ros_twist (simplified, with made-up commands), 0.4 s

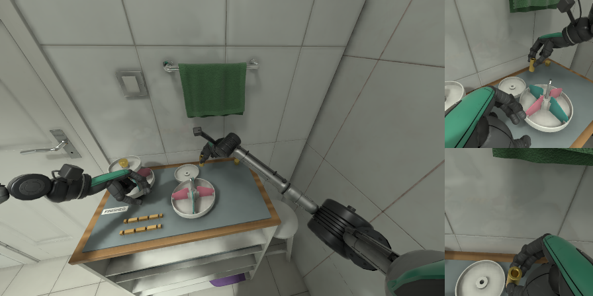R 610 -22 132, 16 50 -85, 96 -28 2, 15, tips 15 29 124, 24 59 125, 6 58 126, -10 40 58, -21 40 53. L 427 173 163, -18 -55 -82, -95 31 0, 24, tips 14 -28 124, 23 -67 125, 7 -66 125, -10 -41 65, -22 -38 59. Base. Camera 114 -16 554, 79 -15 -60, -17 -98 1

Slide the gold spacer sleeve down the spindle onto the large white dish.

right_twist: {linear: {x: -0.165, y: 0.065, z: 0.155}, angular: {x: -0.11, y: -0.01, z: 0.16}}
right_gripper: {position: 0.000}
right_thumb: {thumb_x: 0.000, thumb_y: 0.000, thumb_z: 0.000}
right_index: {index_x: 0.000, index_y: 0.000, index_z: 0.000}
right_middle: {middle_x: 0.000, middle_y: 0.000, middle_z: 0.000}
right_ring: {ring_x: -0.002, ring_y: 0.004, ring_z: -0.004}
right_little: {little_x: 0.000, little_y: 0.000, little_z: 0.000}
left_twist: {linear: {x: 0.000, y: 0.000, z: 0.000}, angular: {x: 0.00, y: 0.00, z: 0.00}}
left_gripper: {position: 0.024}
left_thumb: {thumb_x: 0.000, thumb_y: 0.000, thumb_z: 0.000}
left_index: {index_x: 0.000, index_y: 0.000, index_z: 0.000}
left_middle: {middle_x: 0.000, middle_y: 0.000, middle_z: 0.000}
left_ring: {ring_x: 0.000, ring_y: 0.000, ring_z: 0.000}
left_little: {little_x: 0.000, little_y: 0.000, little_z: 0.000}
cmd_vel: {linear: {x: 0.000, y: 0.000}, angular: {z: 0.000}}
